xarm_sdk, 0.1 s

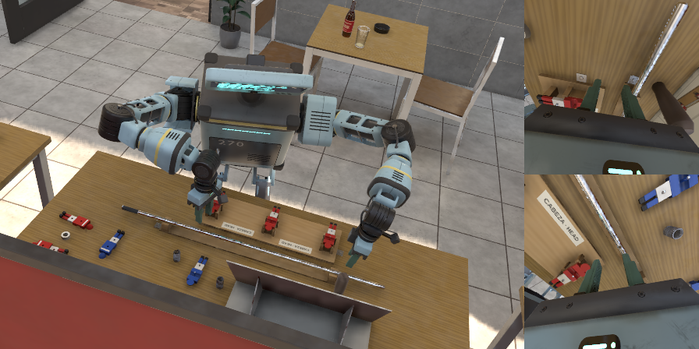R 469 -113 93, 0 1 -100, 84 -55 0, 38. L 567 361 65, -6 -16 -99, 96 -27 -1, 38. Base. Camera 1634 -37 1274, -76 6 -65, -2 99 12
right.set_servo_cartesian([468.7, -112.6, 93.2, -179.8, -0.3, 56.8])
right.set_gripper_position(296)
left.set_servo_cartesian([567.1, 361.3, 65.2, -179.4, 9.8, 74.6])
left.set_gripper_position(291)
base.move(0.0, 0.0, 0.0)

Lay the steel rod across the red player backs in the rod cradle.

right.set_servo_cartesian([476.5, -148.9, 88.5, -179.8, -0.3, 69.6])
left.set_servo_cartesian([597.7, 346.7, 67.1, -179.4, 2.9, 74.6])
base.move(0.1, 0.0, 0.0)
